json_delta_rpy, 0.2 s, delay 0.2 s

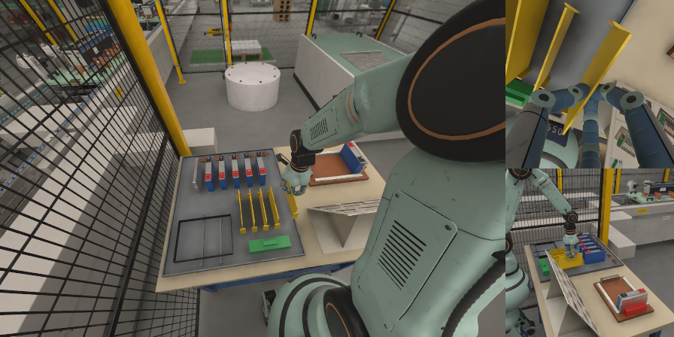R 368 2 146, 0 -2 -100, 0 -100 2, 0, tips 0 -9 146, 5 4 146, -5 4 145. Base. Camera 43 200 705, 63 -9 -77, -14 -99 0

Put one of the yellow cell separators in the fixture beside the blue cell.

{"arm": {"position": {"x": 39.9, "y": -40.6, "z": 2.3}, "rotation": {"roll": -2.2, "pitch": 0.7, "yaw": -0.1}, "grip": 0.28}}
